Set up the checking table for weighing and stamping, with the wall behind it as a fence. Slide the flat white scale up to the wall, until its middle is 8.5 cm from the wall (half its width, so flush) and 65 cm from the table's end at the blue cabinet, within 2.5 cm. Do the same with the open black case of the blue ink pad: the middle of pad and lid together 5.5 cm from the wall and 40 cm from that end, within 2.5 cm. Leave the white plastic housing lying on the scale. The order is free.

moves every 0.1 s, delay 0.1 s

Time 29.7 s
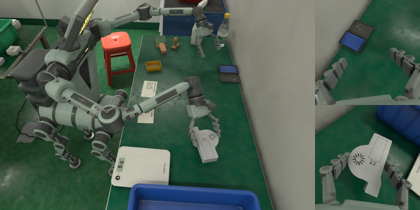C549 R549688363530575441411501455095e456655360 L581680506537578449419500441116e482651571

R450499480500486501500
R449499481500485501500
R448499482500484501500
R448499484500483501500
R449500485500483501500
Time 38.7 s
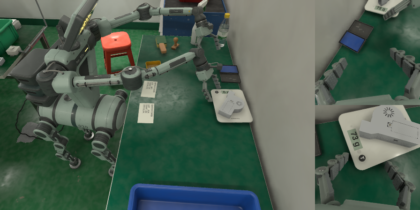C549 R578700443547583470446500416102e476651419 L580680506537578450419500441116e482651571

R505500502498502497500
R505501502498502497500
R505501502498501497500
R503501502
hold
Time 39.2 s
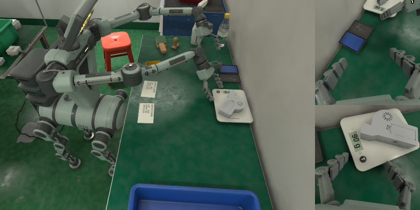C549 R581700444550579464443500418103e475652425 L580680506537578450419500441116e482651571

hold
R493492504501500500514
R485482508
R475471505500501500500
R466466500
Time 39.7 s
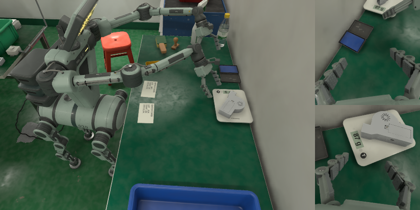C549 R576695446551579465443500418102e475650421 L581680506537578449419500441116e482651571

R461466490500502500500
R461470483500503501500
R466475484
R473479489500502501500
R485487494
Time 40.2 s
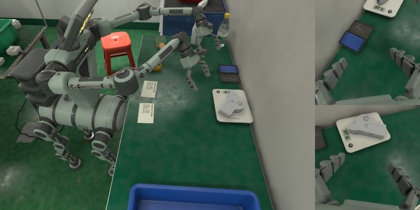C549 R557678441550578463440501420116e473639400 L580680506537578449419500441116e482651571

hold
hold
hold
hold
hold
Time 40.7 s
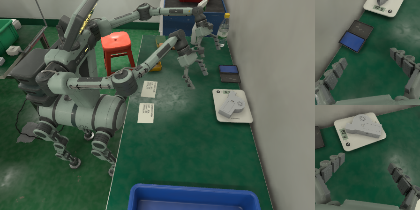C549 R555676440549579463439500420116e472638397 L580680506537578449419500441116e482651571

hold
hold
hold
hold
hold
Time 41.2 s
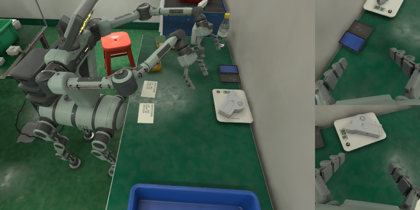C549 R555676440549579463439500421116e472638397 L580680506537578449419500441116e482651571

hold
hold
hold
hold
hold
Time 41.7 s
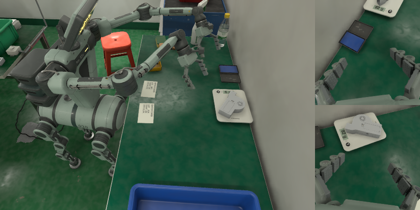C549 R555676440549579463439500421116e472638397 L581680506537578449419500441116e482651571

done
